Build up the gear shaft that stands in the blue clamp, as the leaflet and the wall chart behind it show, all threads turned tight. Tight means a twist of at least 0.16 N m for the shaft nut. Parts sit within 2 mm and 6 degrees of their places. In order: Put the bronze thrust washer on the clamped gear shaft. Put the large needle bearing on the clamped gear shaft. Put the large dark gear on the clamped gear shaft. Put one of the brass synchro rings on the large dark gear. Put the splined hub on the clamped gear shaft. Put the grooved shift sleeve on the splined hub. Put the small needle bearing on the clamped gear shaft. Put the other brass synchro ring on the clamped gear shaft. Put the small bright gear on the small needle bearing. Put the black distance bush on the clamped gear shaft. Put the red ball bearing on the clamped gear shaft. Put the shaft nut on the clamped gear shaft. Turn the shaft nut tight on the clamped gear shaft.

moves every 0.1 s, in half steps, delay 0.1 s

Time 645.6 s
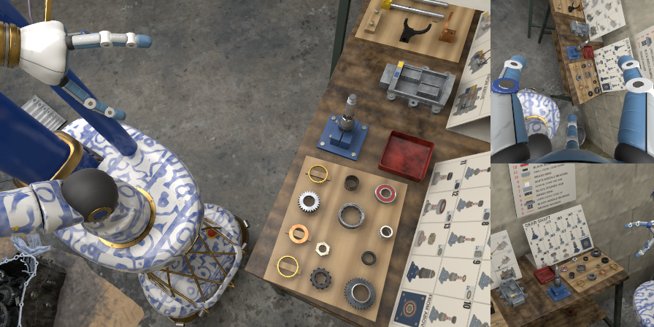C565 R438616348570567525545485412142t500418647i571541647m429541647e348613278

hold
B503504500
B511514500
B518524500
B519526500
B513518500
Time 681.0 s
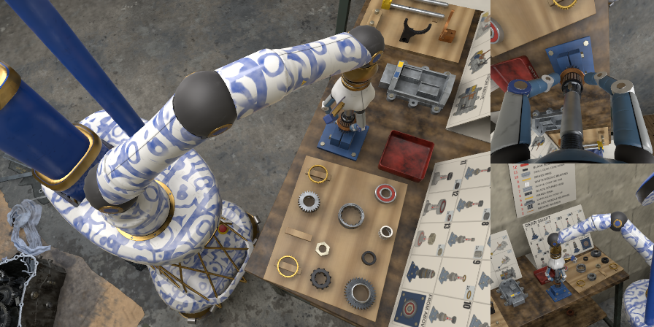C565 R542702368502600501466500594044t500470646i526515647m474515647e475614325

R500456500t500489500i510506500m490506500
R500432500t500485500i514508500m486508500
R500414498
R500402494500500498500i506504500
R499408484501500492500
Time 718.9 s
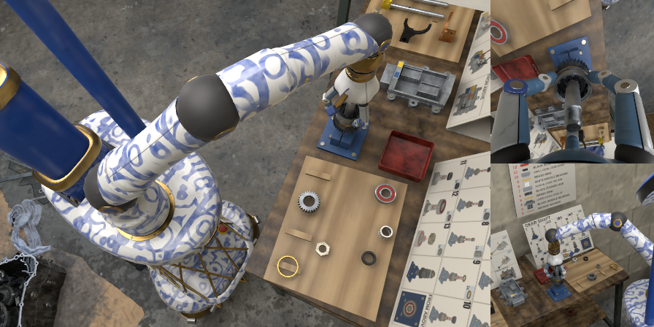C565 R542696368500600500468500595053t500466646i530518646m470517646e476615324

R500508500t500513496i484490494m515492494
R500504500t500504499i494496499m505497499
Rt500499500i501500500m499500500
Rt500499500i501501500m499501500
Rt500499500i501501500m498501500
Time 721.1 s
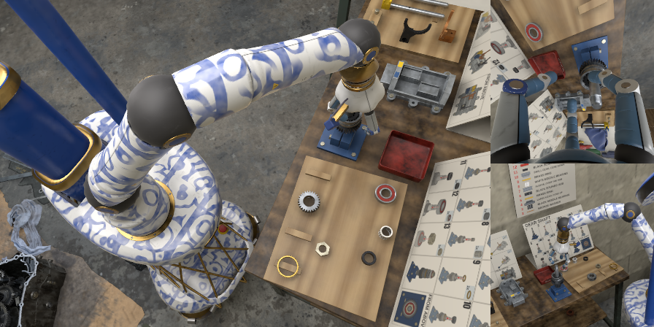C565 R546684353522597503468504595052t500467646i530517647m471517646e463603316

R520546407504500476500t500507498i490494497m509495497
R522550405501500484500t500503500i497498500m503499500
R524550407500498496500t500505499i494497498m505497499
R524550409498498506500t500509497i489494495m511494496
R526550409497500516500t500499500i500500501m500500501
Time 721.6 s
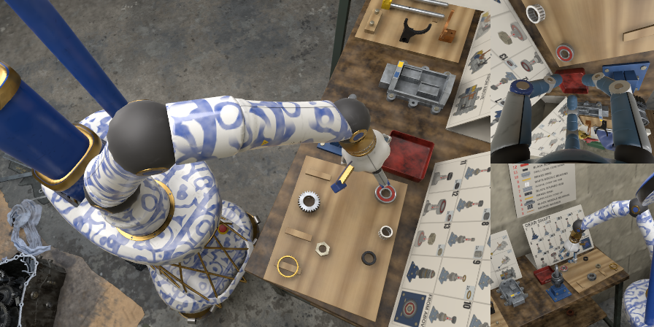C565 R552697329535593505467507594035t500474646i521513645m478513645e460601305

R526552409496500524500t500503499i495497499m505498499
R525550415496498530500t500495502i506503503m494503503
R523548421494498534500
R520542433494500534500t500497502i505503502
R515536449494500528500
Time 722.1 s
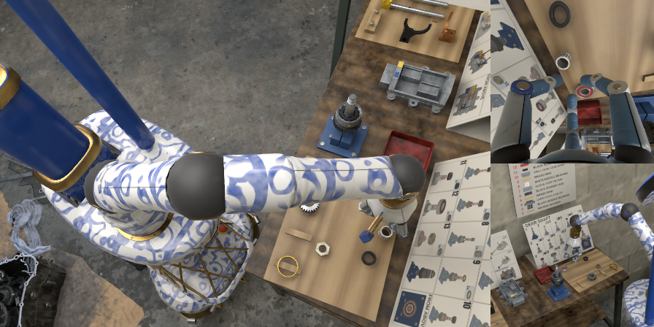C565 R558710306510599502465502594034t500474646i521512646m478512646e474617295

R510522473497500516500
hold
R500498500
hold
hold
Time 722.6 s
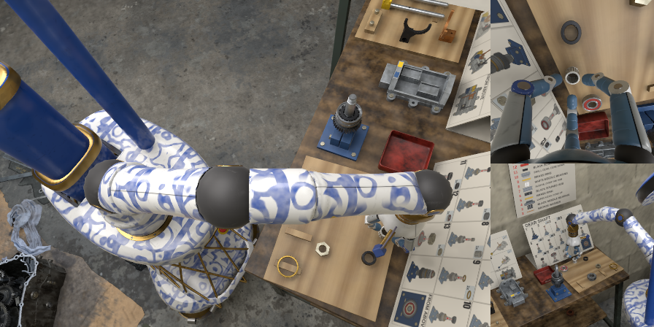C565 R559714300500600500465500594037t500473647i522513647m477513647e482628294

hold
R498514500
R496528498
R498530498
R500524500
R498518500
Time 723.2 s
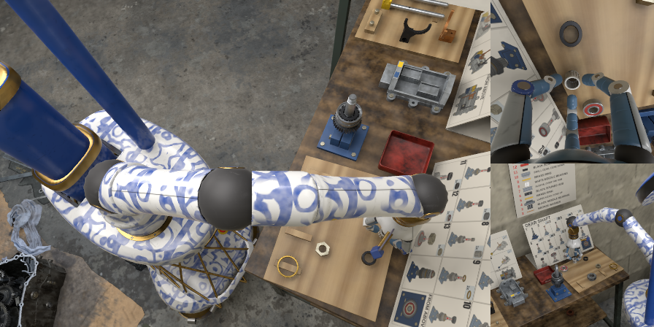C565 R559719300500600500465500594037t500473647i522513647m477513647e482629293

R498512500
R500506500
hold
hold
hold
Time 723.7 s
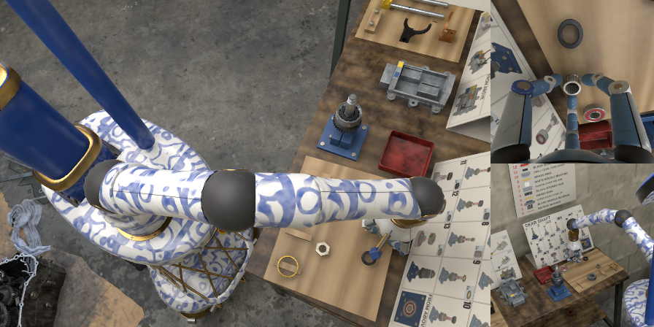C565 R559722300500600500465500594037t500473647i522513647m477513647e483630293

Rt500505500i496497500m504498500
hold
Rt500505500i496497500m504498500
Rt500505500i495498500m505498500
Rt500505500i495498500m504498500
Rt500501500i499500500m504498500
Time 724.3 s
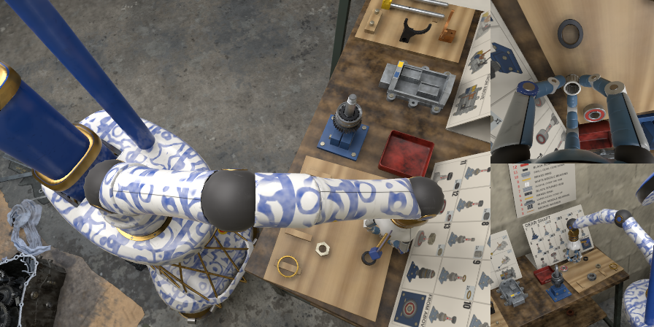C565 R559722300500600500465500594026t500479647i518511647m482511647e483630293

Rt500504498i495497497m504497498
Rt500509496i489493494m511494495
Rt500514494i483490491m516491491
Rt500514494i483490491m516491491
R500488500
R500470500
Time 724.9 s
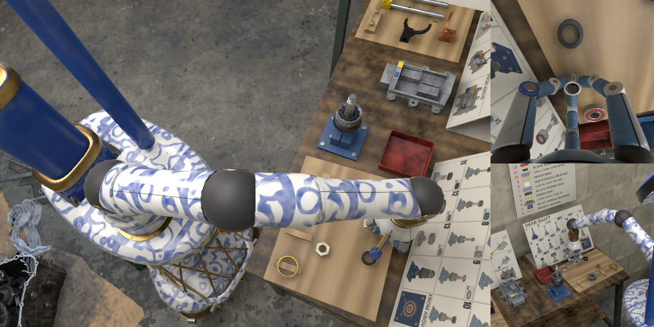C565 R559722300500600500465500594023t500481647i517510646m483510646e483630293

R495454508500500494500i484490491
R491444521503500482500
R488434535504500472500
R483432547504500468500
R480434557504500468500
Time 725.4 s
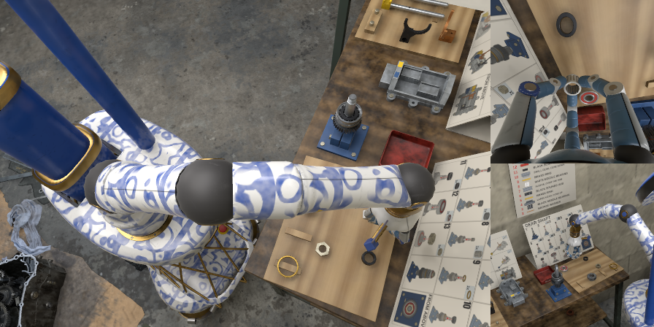C565 R558709305512599501465503594022t500481647i517510646m483509646e475618294

R480432565506500468500
R480430569506500472500
R479430573503500478500
R479434575503500486500
R479436577
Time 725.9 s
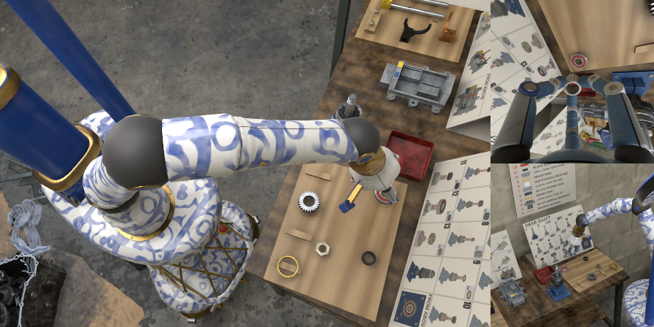C565 R553691322539592505467509594022t500481647i517510646m483509646e457600302

R479436579500500504500
R481440583497500512500
R481448585497500520500
R482454587496500528500
R482464587496500532500
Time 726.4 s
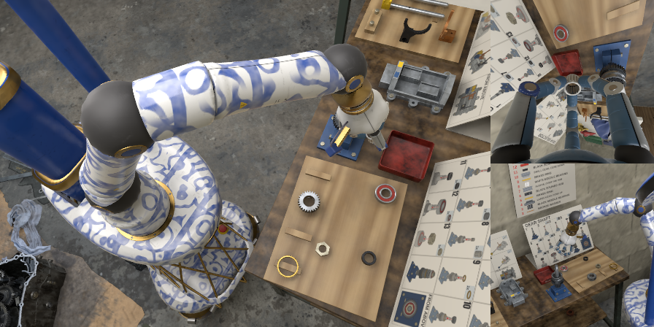C565 R548675344534594504467508594022t500481647i517510646m483509646e453597311

R484476587496500536500
R485492577496500534500
R488510565496500532500
R489514545498500524500
R495510520
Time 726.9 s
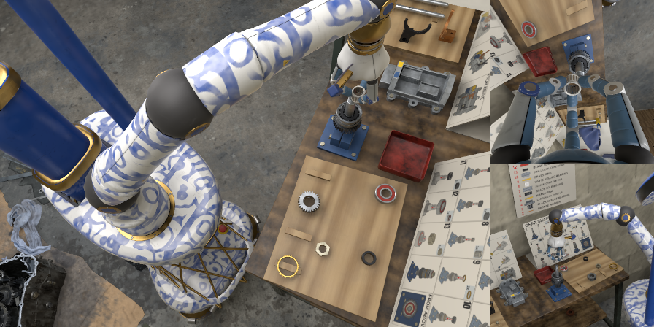C565 R542670365505600500466502594022t500481647i517510646m483509646e470608323

R498502504500500502500
hold
hold
R502516498
R502530498
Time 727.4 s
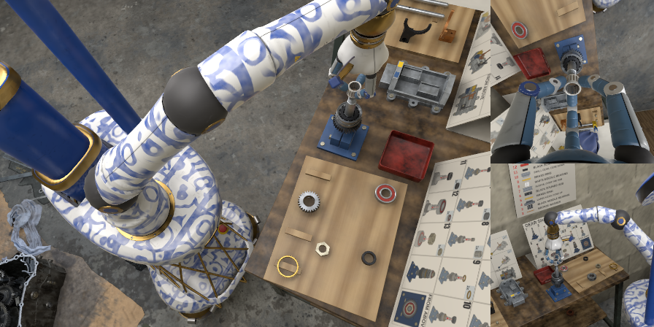C565 R541671368500600500466500594022t500481647i517510646m483509646e472611325

R502536500
R500536500498500500500
R500538500
R500542500
R500546500
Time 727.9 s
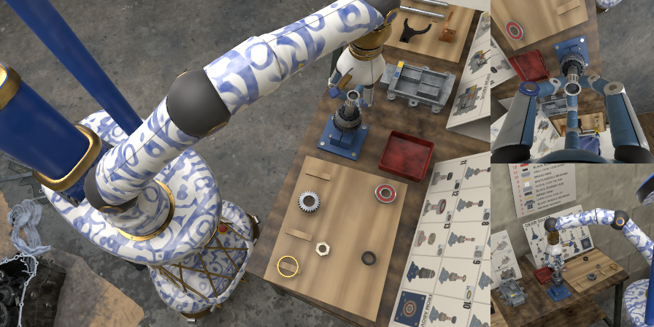C565 R542680368500600499466501594022t500481647i517510646m483509646e473612325

R500546500
R500536500
R500524500t500510495i488492494m512494494
R500512500t500503498i496497498m504498498
Rt500499500i501500500m499500500
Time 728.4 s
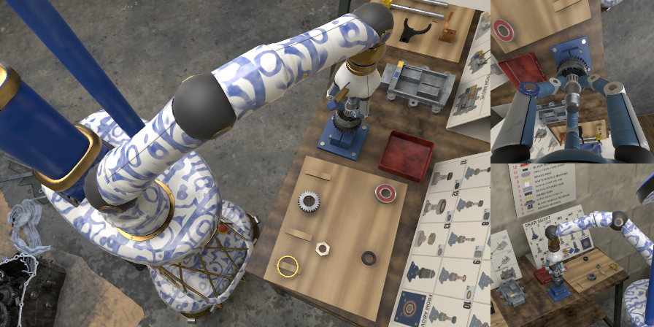C565 R542691368500600499466501594022t500481647i517510646m484510646e475614324

Rt500499500i501501500m499500500
Rt500498500i501501500m498501500
Rt500498500i502501500m498501500
Rt500494500i504503500m495503500
Rt500495500
hold
Rt500499500
